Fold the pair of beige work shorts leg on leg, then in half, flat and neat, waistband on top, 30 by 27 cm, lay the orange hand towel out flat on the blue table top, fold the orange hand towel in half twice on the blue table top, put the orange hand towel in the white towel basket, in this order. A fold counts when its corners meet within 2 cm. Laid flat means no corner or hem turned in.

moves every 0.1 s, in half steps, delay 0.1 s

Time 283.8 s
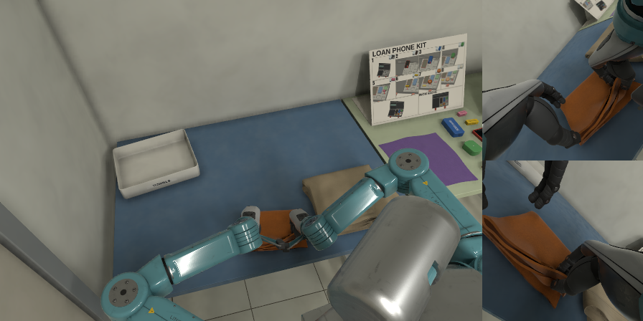C548 R530737383500600502484498599009t516529626i522552626m504555626e597671389 L496721378501600507497507400065t515493624i521413625m504413626e432671311

hold
Rt500507499i499498500m500498499
Rt501521494i498490496m501494496
Rt503535487i497480491m501489494
Rt505544479i497475486m501485492
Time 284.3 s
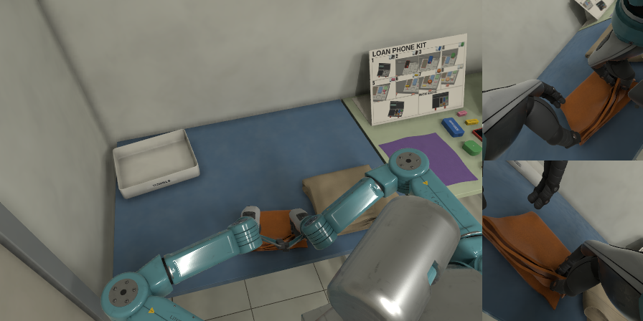C548 R529737384500600502484498599005t516530625i521548625m504552625e597671389 L496721378501600507497507400065t515493624i521413625m504413626e432671311

hold
Ri497476486
hold
Rt504542479
Rm501486493
R501498503
R501494503
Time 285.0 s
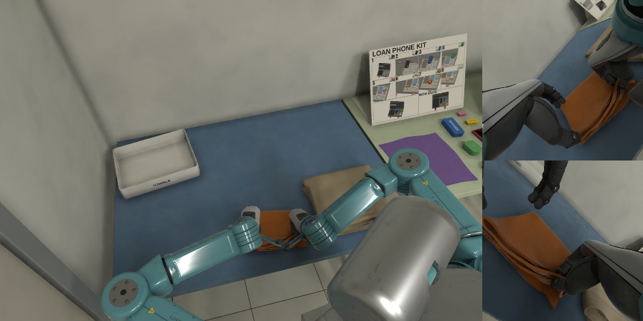C548 R529737384500600502484498599002t516532625i521548625m504550625e597671389 L496721378501600507497507400065t515493624i521413625m504413626e432671311

R501488503
R500482504502500501500
R497478505
R497478505
R497476505504498500500i496474485
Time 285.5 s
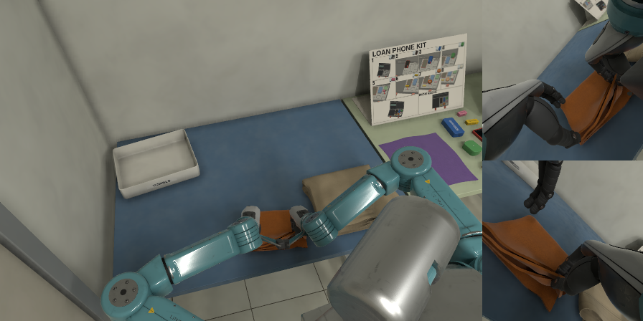C548 R529732385499600503484497599002t516532625i521548625m505550626e598668389 L496721378501600507497507400065t515493624i521413625m504413626e432671311

R497476505506498501500
R497478507506498501500t504542479
R496480509506498501500m500486492
R496482509506498501500
R497486507505498503500t504542479
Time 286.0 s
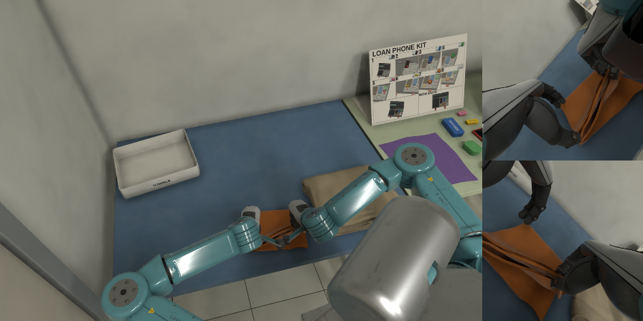C548 R529727386499600507482492598001t516532625i522548625m505550626e598666389 L496721378501600507497507400065t515493624i521413625m504413626e432671311

R497490505504500502500e498488499
R499496502502500501500
hold
hold
hold
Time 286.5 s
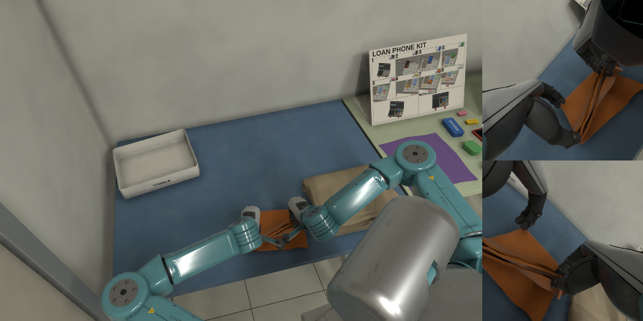C548 R528725388498599510482490598001t517532625i522548625m505550626e598664389 L496721378501600507497507400065t515493624i521413625m504413626e432671311

hold
R500498500504500502500
R500494496506500501500
R499492493508498502500
R499490493510498502500
R500490491512498503500
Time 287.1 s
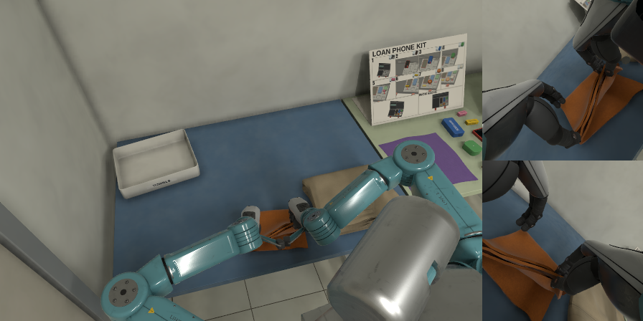C548 R528724387497599515481485597001t517533625i522548625m505550626e597663389 L496721378501600507497507400065t515493624i521413625m504413626e432671311

R498490490513498501500
R499492493511500501500
R498494495508500502500
R500496496
R501498498
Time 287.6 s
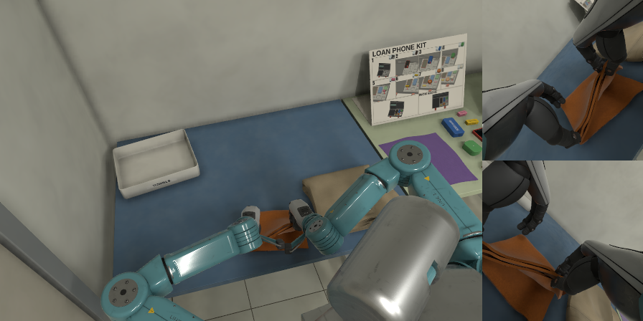C548 R528722385495597524481476595001t517533625i522548625m505550626e594662388 L496721378501600507497507400065t515493624i521413625m504413626e432671311

hold
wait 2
R501502498504500500500
R501506494508500502500
R501510489510498502500
R503512488512500503500
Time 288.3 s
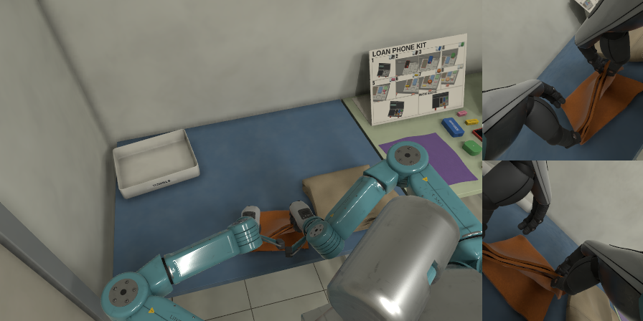C548 R528723384494596528481471594001t517533625i522548625m505550626e592663388 L496721378501600507497507400065t515493624i521413625m504413626e432671311

R505514489514500502500t504542479
R501516487514500502500
R501516487514500502500e472508489
R503516488516500503500
R502516490516500503500
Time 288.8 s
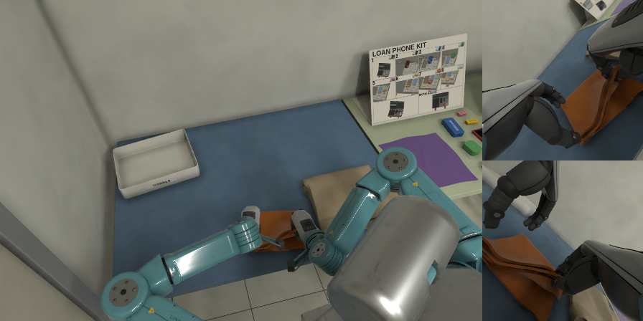C548 R528726382492591541482459589001t517533625i522549625m505550626e586666386 L496721378501600507497507400065t515493624i521413625m504413626e432671311

R502518490514500502500m500485491
R501518489514500502500e468504488
R502518490514500504500e460490482
R502516492512500503500e459482479
R501514494510500502500e462482478
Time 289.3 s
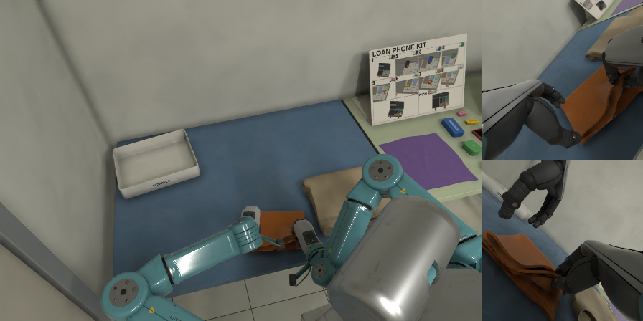C548 R529730380490586551483448584001t517534625i522549625m504550626e579667383 L496721378501600507497507400065t515493624i521413625m504413626e432671311

R500512496510500502500e464484477
R502510496508500502500e470488480
R501506498504500500500e482494487
hold
hold
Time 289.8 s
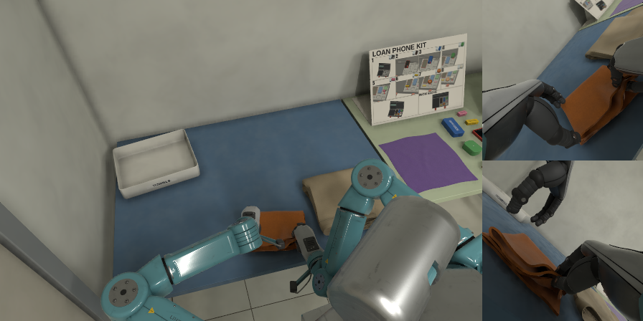C548 R529733379488582556484443580001t517534625i522549625m504550626e571664378 L496721378501600507497507400065t515493624i521413625m504413626e432671311

hold
hold
R500500500494500499500t503536483i496478488m501489493
R499498502488500497500t500512496i499503500m500508499e522500514
R501496503485500495500t498483500i500527501m499529500
R501498503482500496500t498472500i500533501m498533500e533504519
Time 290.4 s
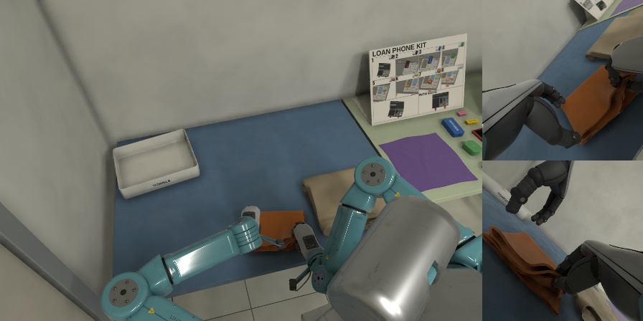C548 R529733379490586550483449584011t516533624i522558627m505561626e575664380 L496721378501600507497507400065t515493624i521413625m504413626e432671311

R499498502481500498500t499470500i499527499m499526499
R500498500482500496500t500484499i499516498e534506518
R500496500482500496500t500496499i499506498
R501498498482500496500m500501500
R499500497482500496500
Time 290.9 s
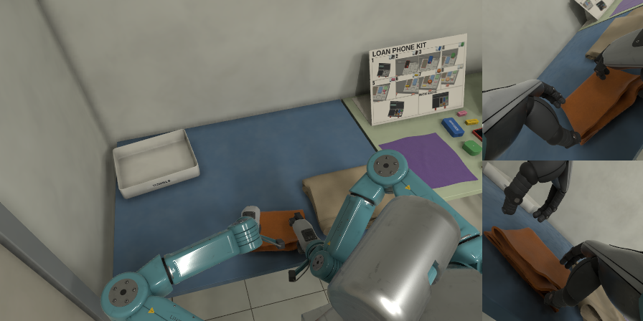C548 R529732379493593537482463591065t515507624i521586625m504587625e582664384 L496721378501600507497507400065t515493624i521413625m504413626e432671311

R500498496484500497500
R500496496486500498500
R501496494486500498500
R500498496486500498500
R502500496487500499500
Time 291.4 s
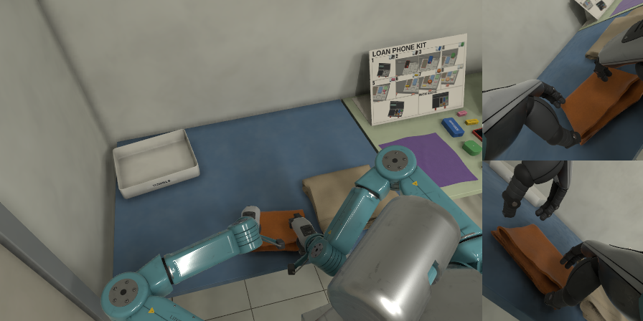C548 R529732377496598522481478596065t515507624i521586625m504587625e587663386 L496721378501600507497507400065t515493624i521413625m504413626e432671311

R501500494490500498500
R501500494492500498500
R500498496494500499500
R501498494
R502500492496500498500
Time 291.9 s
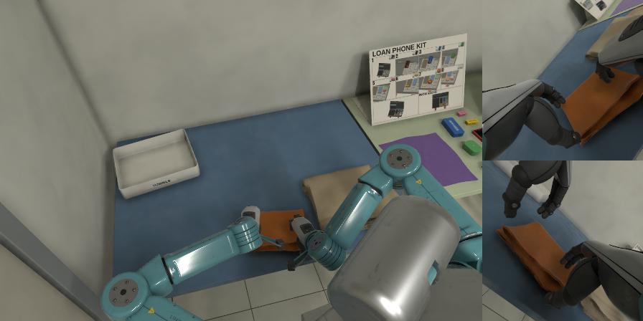C548 R529732375497599515481485597065t515507624i521586625m504587625e589663387 L496721378501600507497507400065t515493624i521413625m504413626e432671311

R502500492
R500500496
R500498496
R501488498e500486500
R500478500
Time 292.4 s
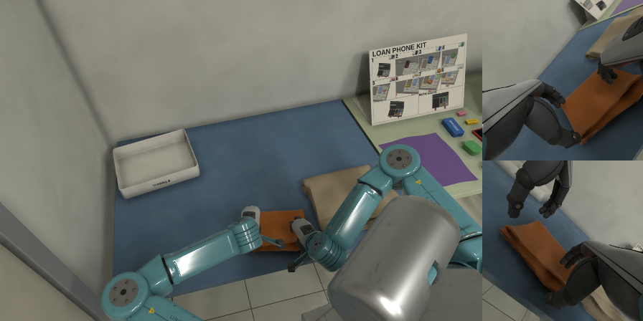C548 R530731374497599514481486597065t515507624i521586625m504587625e589663386 L496721378501600507497507400065t515493624i521413625m504413626e432671311

R498468504
R498466508
R498466510
R498470510
R498476510
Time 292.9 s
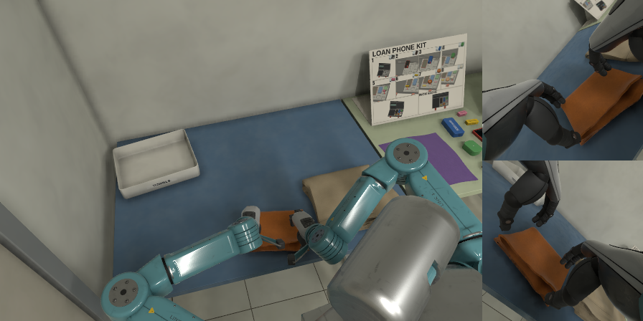C548 R529723375497599514480486597065t515507624i521586625m504587625e590658387 L496721378501600507497507400065t515493624i521413625m504413626e432671311

R498484508
R500492504
hold
hold
hold
R502504505t500495500i500505500m500504500
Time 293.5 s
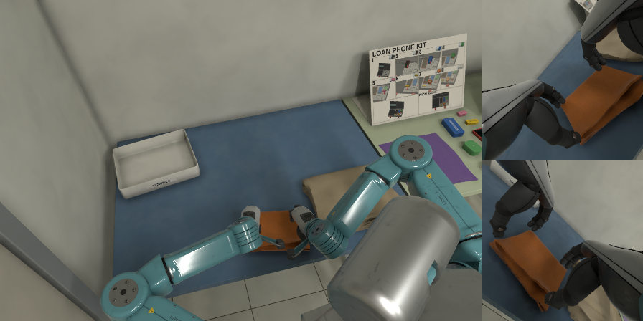C548 R529720376497599514481486597065t515507624i521586625m504587625e592656387 L496721378501600507497507400065t515493624i521413625m504413626e432671311

R504508511500502500500t500491500i500509500m500509500
R509512515500504500500
R510514516502504501500e506500501
R510516518502506501500
R508518517502506501500
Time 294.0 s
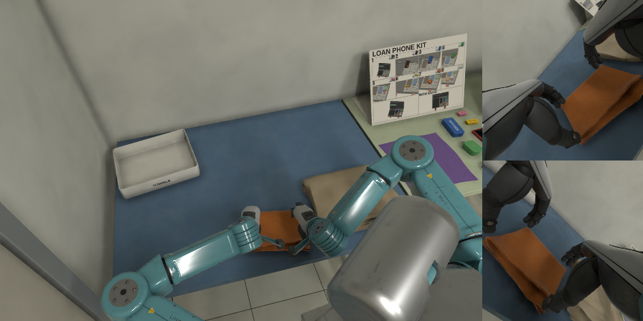C548 R531723380497599515484485597082t515498624i521595625m504596625e594657387 L496721378501600507497507400065t515493624i521413625m504413626e432671311

R509522515503506499500
R508522512504506500500
R505524509504506502500
R501524503502506501500
R500524500502506501500
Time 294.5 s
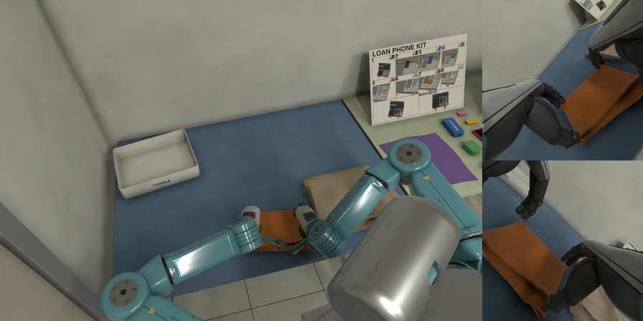C548 R532729383498598517489483598082t515498624i521595625m504596625e593661388 L496721378501600507497507400065t515493624i521413625m504413626e432671311

R500524500500508500500
R500524500500508500500
R500522500502506501500
R500520500502504501500
R500516500
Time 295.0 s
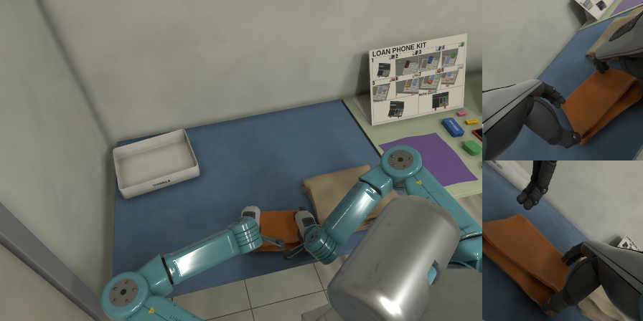C548 R532735383499598518495482598082t515498624i521595625m504596625e591666387 L496721378501600507497507400065t515493624i521413625m504413626e432671311

R500510500500502500500
hold
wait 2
Ri500490500m500491500
hold
hold
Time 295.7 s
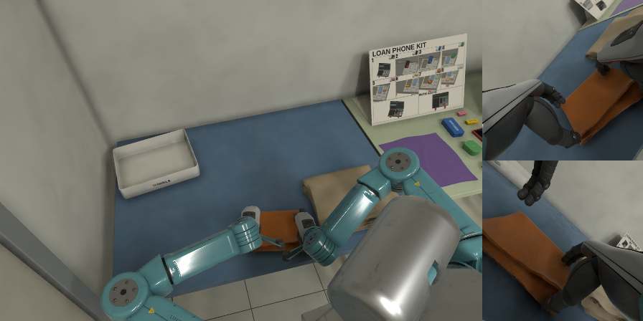C548 R532736383499598518496482598077t515498624i521590625m504591625e590667387 L496721378501600507497507400065t515493624i521413625m504413626e432671311

hold
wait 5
R500500500498500499500
R500502500496500498500
R499502502496500500500
R499502502496500500500e502494501
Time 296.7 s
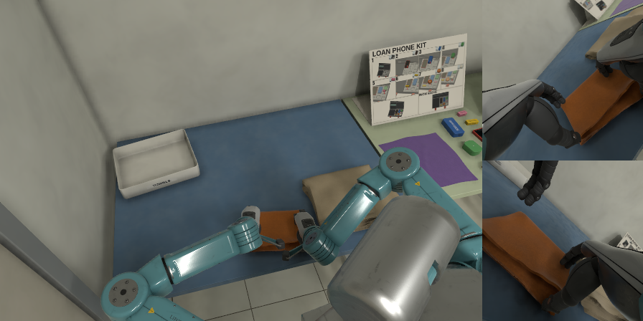C548 R533736383499599517496483598073t515498624i521586625m504587625e590667387 L496721378501600507497507400065t515493624i521413625m504413626e432671311

hold
hold
hold
Ri500492500m500493500
Ri500491500m500491500
R500502500
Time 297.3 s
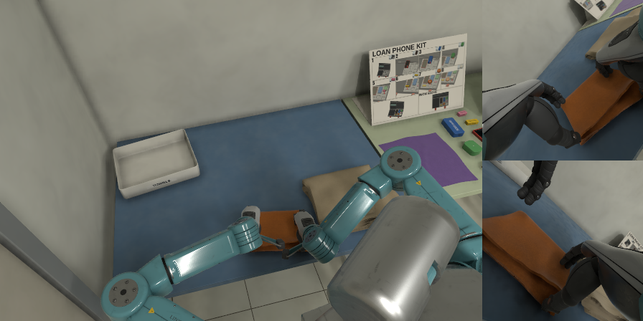C548 R532737383499599515496485599069t515498624i521581625m504583625e591666387 L496721378501600507497507400065t515493624i521413625m504413626e432671311

hold
hold
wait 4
R501502503498500499500
R499502506
R498502508496500500500
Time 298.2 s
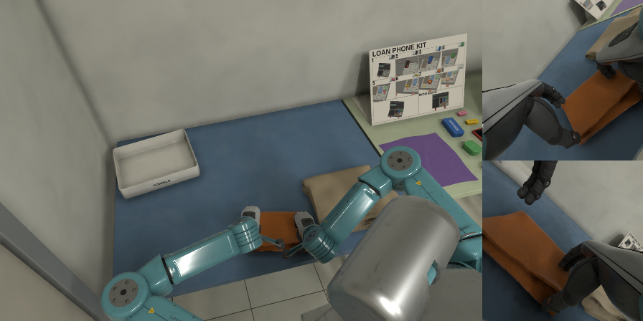C548 R532737383500599514496486599065t515498624i521577625m504578625e591666388 L496721378501600507497507400065t515493624i521413625m504413626e432671311

R498502508496500500500
R501502507491500500500
R500502504487498499500
R500500504486498498500
R498498504485496500500
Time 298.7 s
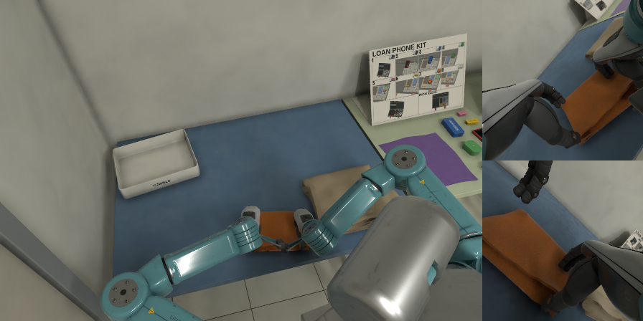C548 R532737385500600508495492600064t515498624i521576625m504578625e594666388 L496721378501600507497507400065t515493624i521413625m504413626e432671311

R498496504487496500500
R498496504487498500500
R497498503489498499500
R499498502492498498500
hold
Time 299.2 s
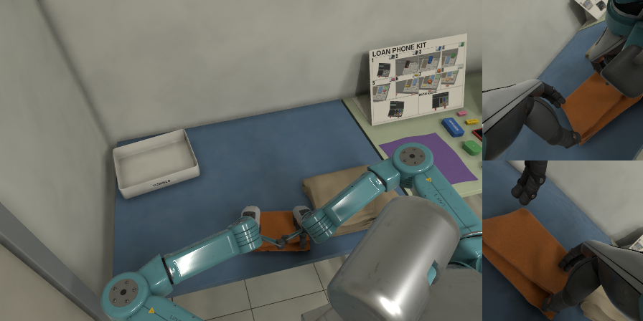C548 R532736385501600496492504600064t515498624i521576625m504578625e598666389 L496721378501600507497507400065t515493624i521413625m504413626e432671311

R500500500497500501500
hold
hold
R498500499502500501500
R498502499504500500500
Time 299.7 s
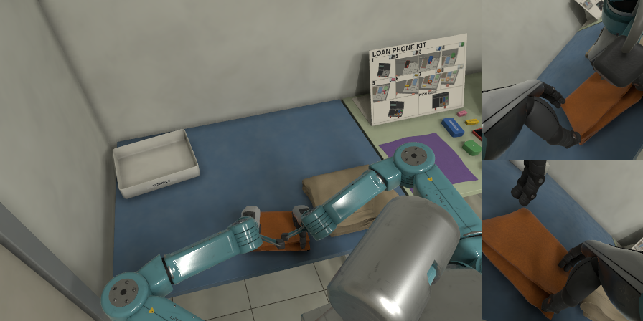C548 R532736385500600494492506600064t515498624i521576625m504578625e599666389 L496721378501600507497507400065t515493624i521413625m504413626e432671311

R500502500504500500500
R500502500504500500500
R500502500
hold
hold
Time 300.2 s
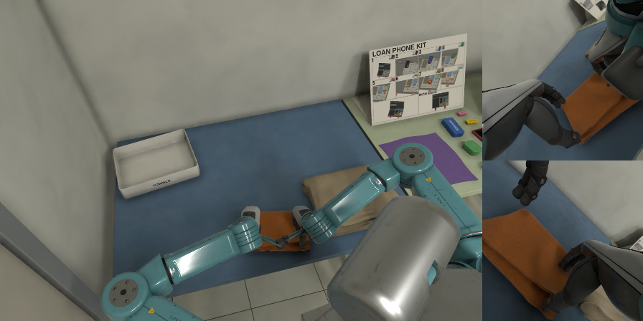C548 R532736385500600498492502600064t515498624i521576625m504578625e598666389 L496721378501600507497507400065t515493624i521413625m504413626e432671311

Rt503518500
Rt503519500
Rt503515500
hold
hold
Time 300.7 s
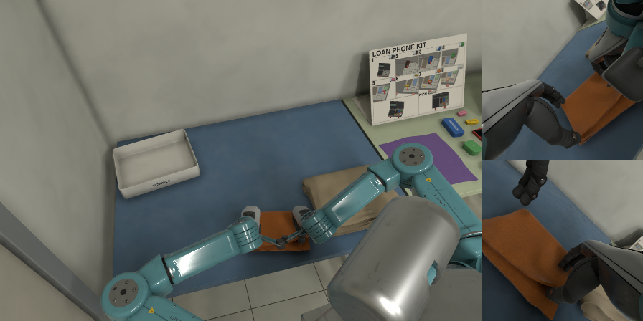C548 R532736385500600498492502600046t518516624i521576625m504578625e598666389 L496721378501600507497507400065t515493624i521413625m504413626e432671311

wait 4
R501500503497500501500t497503500i500496501m500495500
R499500506494500499500
R498500508492500498500t498504500i500496500m500495500
R499500506492500498500t499504500i501494500m500495500
R499498506493500501500t500504500m500495500e508494502
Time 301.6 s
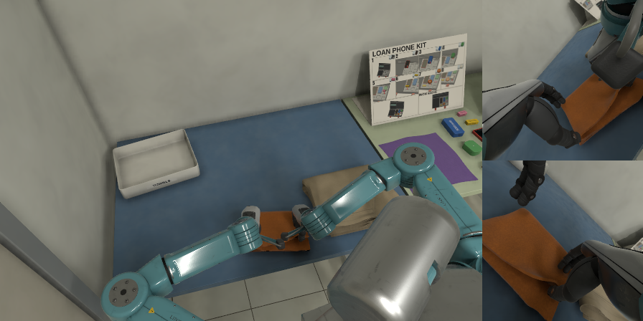C548 R532736386501600494492506600037t515520624i521572625m504573625e599666390 L496721378501600507497507400065t515493624i521413625m504413626e432671311

R500500509493500501500t500504500i500495500m500495500
R500500509t500505500i500494500m500495500
R499500506498500499500t500505500i500495500m500495500
R499500506t500505500i500495500m500495500
R499500506t500506500i500494500m500495500
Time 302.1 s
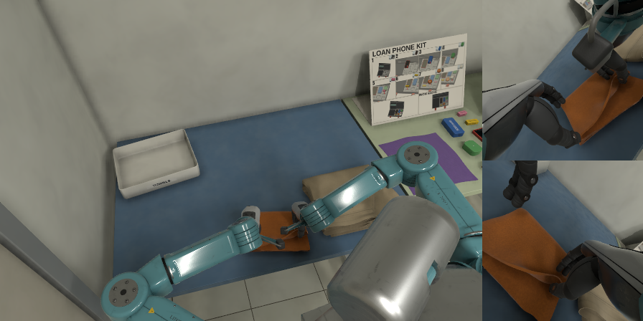C548 R532736388501599490492510599024t515525625i521563626m504565625e601665390 L496721378501600507497507400065t515493624i521413625m504413626e432671311

R499500506t500506500i500494500m500495500
R499500506t500506500i500494500m500495500
R499500506t500506500i500493500m500495500
R499498506t500506500i500493500m500495500
R499498506t500507500i500493499m500495500
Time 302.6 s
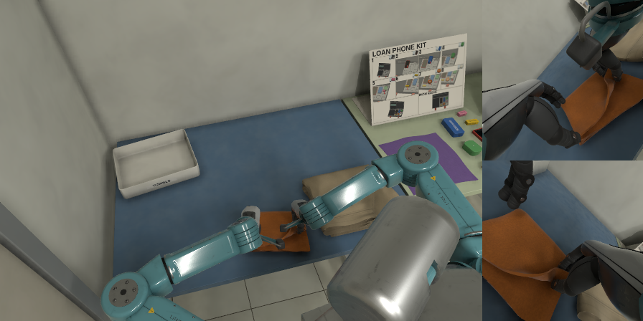C548 R532735389501599490492510599009t515532625i521555626m504558626e601665390 L496721378501600507497507400065t515493624i521413625m504413626e432671311

R499498506t500508499i500492498m500494500
Rt500504499m500493499
R501500503m500492499
Ri499498499m500492498
Rt501516496i498493497m501496497
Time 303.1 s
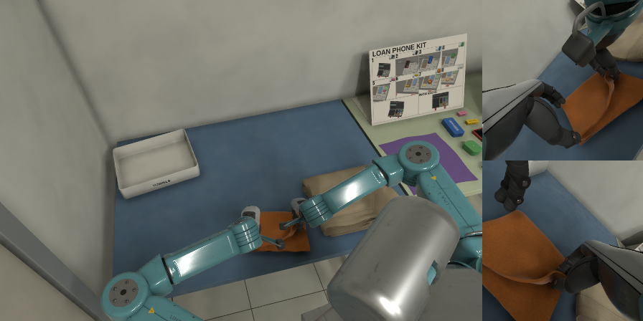C548 R532735391501599490492510599005t515531626i522550626m503552627e601665390 L496721378501600507497507400065t515493624i521413625m504413626e432671311

Rt503531489i497484493m501492495
Rt505542480i497475487m502488492
Rt505544477i496473485m501486492
hold
hold
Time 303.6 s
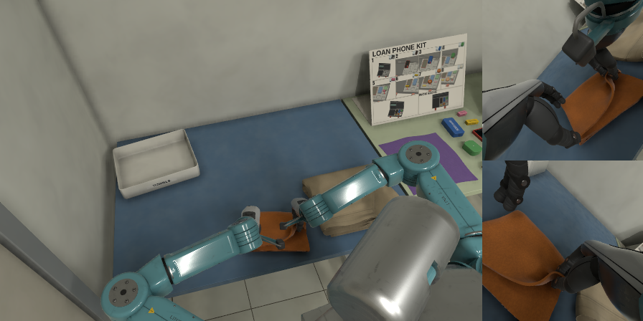C548 R532735391501599490492510599001t515533626i521548625m506552626e601665390 L496721378501600507497507400065t515493624i521413625m504413626e432671311

hold
hold
R500498500502500501500
R500496500504500500500
R500494500504500500500
R498492499506500501500
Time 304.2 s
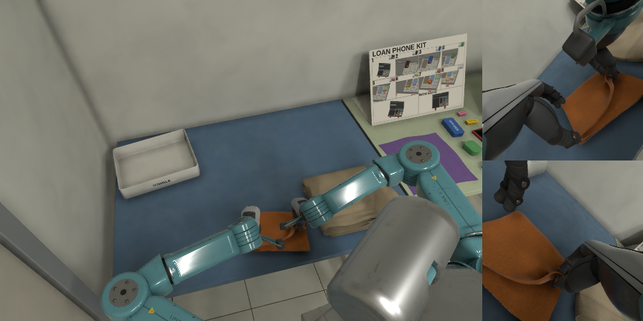C548 R532734391501600491493509599001t516534626i521548625m508552626e601664390 L496721378501600507497507400065t515493624i521413625m504413626e432671311

R498490499506500501500
R500492500506500501500t505543478
R500492500506500501500
R500492500506500501500
R501492498506500501500
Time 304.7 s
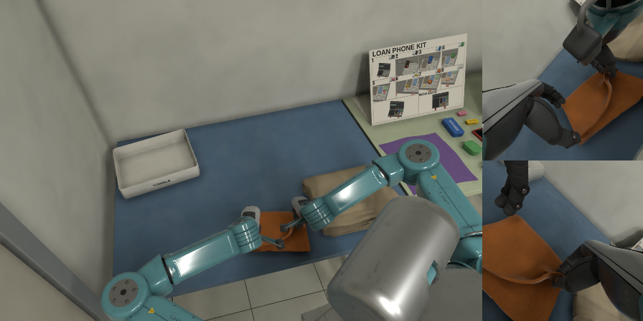C548 R532732391500600496493504600001t515534625i521548625m508552626e601663390 L496721378501600507497507400065t515493624i521413625m504413626e432671311

R500494500506500501500
R500496500
hold
hold
hold
R499498502
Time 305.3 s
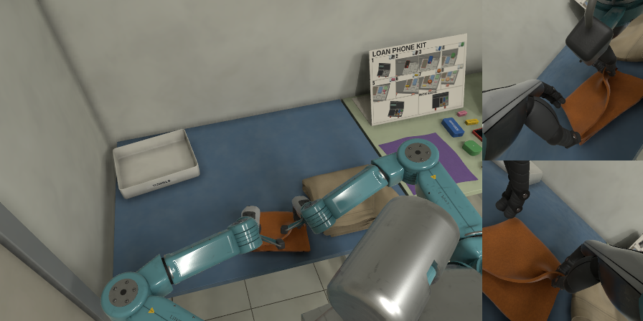C548 R532731391500600500493500600001t515534625i521548625m508552626e600663389 L496721378501600507497507400065t515493624i521413625m504413626e432671311

R499494502
R498492504
R500490504
R500490504
R500490504
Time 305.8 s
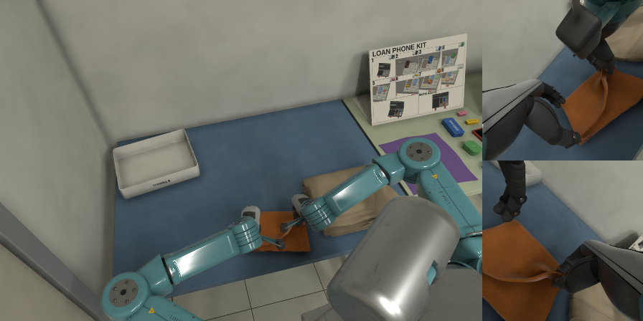C548 R531729392500600500493500600001t515534625i521548625m508552626e601662389 L496721378501600507497507400065t515493624i521413625m504413626e432671311

R500488504
R500488504
R498488504e499486497
R498490504
R498492504
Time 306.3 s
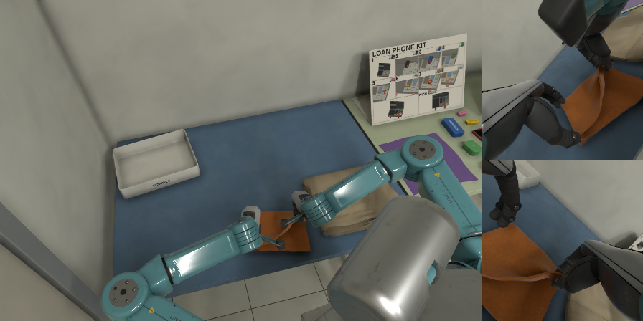C548 R531726393500600500493500600001t515535625i521549625m508552626e601660389 L496721378501600507497507400065t515493624i521413625m504413626e432671311

R501494503
hold
hold
hold
R499500497
R501498494
